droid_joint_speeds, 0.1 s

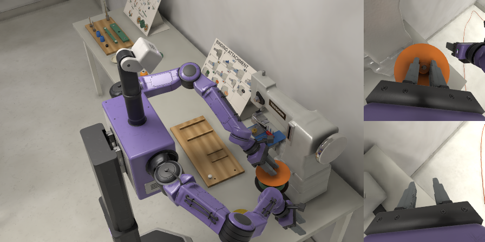R joints 102 75 44 112 14 64 83, 512 -444 137, 53 -36 -77, -56 -83 0, 41. L joints 99 -7 70 82 51 47 49, 510 -233 264, 47 -51 -72, -74 -68 0, 27. Torso joints 827. Base. Camera -205 -1096 1627, 26 67 -70, 91 -42 -6

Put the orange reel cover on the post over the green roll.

[0.01, 0.01, 0.00, 0.03, -0.02, 0.04, 0.00, 0.56, -0.01, 0.02, -0.01, 0.02, -0.02, -0.01, 0.02, 1.00, 0.000, 0.000, 0.000, 0.00]
